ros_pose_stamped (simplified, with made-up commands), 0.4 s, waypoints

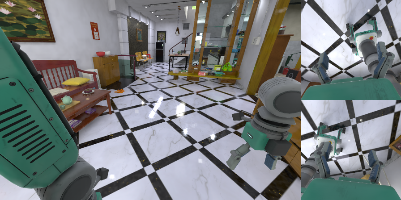R 380 -290 937, 0 0 -100, 0 -100 0, 95. L 269 141 833, 0 0 -100, 0 -100 0, 116. Base. Head 0 24. Camera 134 -3 1256, 91 0 -41, 0 -100 0
right_pose: {position: {x: 0.3801, y: -0.2901, z: 0.9368}, orientation: {x: 1.000, y: -0.001, z: -0.001, w: 0.001}}
right_gripper: {position: 0.0954}
left_pose: {position: {x: 0.2694, y: 0.1406, z: 0.8333}, orientation: {x: -1.000, y: 0.000, z: 0.001, w: 0.001}}
left_gripper: {position: 0.1160}
base: {forward: 0.0000, left: 0.0000, turn_left: 0.000}
head: {pan: -0.001, tilt: 0.421}

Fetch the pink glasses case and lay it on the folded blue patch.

right_pose: {position: {x: 0.3801, y: -0.2903, z: 0.9367}, orientation: {x: 1.000, y: -0.001, z: -0.001, w: 0.001}}
left_pose: {position: {x: 0.2693, y: 0.1406, z: 0.8333}, orientation: {x: -1.000, y: 0.000, z: 0.001, w: 0.001}}
base: {forward: 0.1201, left: -0.0014, turn_left: -0.003}
